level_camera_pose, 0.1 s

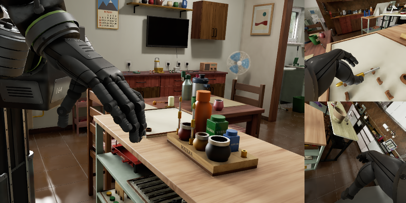R -65 112 337, 2 100 1, 96 -2 -30, 81, tips 13 -17 100, 18 95 101, 3 95 102, -10 96 99, -24 93 82. L -69 353 1481, 25 84 -49, -89 -1 -46, 36, tips 13 -15 104, 19 -63 105, 5 -64 105, -8 -33 56, -18 -33 49. Base. Camera 426, 1 21 98, 100 -4 0
R484528334502600501596498470081t500500500i500500500m500500500r500500500l500500500 L483588620525584451411499454036t500500500i500500500m500500500r500500500l500500500 B500500500

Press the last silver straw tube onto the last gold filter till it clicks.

Ri500500499m500501500r500499500 L483589620525584452411499454036t499500500i499500500m499500500l501500499
